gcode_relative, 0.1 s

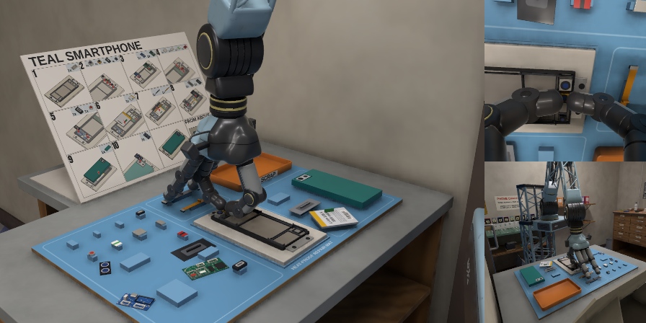R 543 -337 891, 4 -1 -100, 94 -35 4, 3, tips 0 -15 158, 30 111 168, 0 11 160, -30 111 168. Camera 226 430 1308, 33 -87 -37, -94 -35 0

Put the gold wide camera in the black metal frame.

G91 G1 X0.5 Y0.2 Z3.2 A0.0 B0.0 C0.0 S5.1
